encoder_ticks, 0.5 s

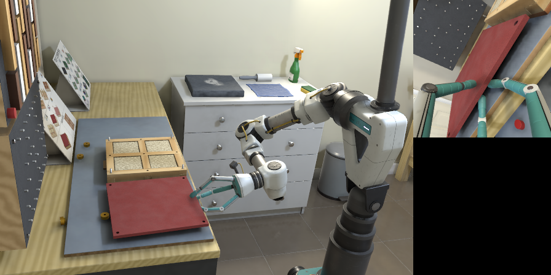R joints 56 36 -94 124 -30 -87 -87, 627 -36 33, 97 4 -25, -25 -1 -97, 25, tips 0 -19 199, 16 9 199, -17 10 199. Torso joints 243. Base. Camera 907 1024 784, -25 -87 -43, -97 24 7
2688,2460,983,3455,1711,1060,1059,25,0,-19,199,16,9,199,-17,10,199,243,0,0,2048

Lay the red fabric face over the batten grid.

2689,2460,983,3452,1711,1064,1060,14,0,-16,200,10,6,200,-10,6,200,243,0,0,2048
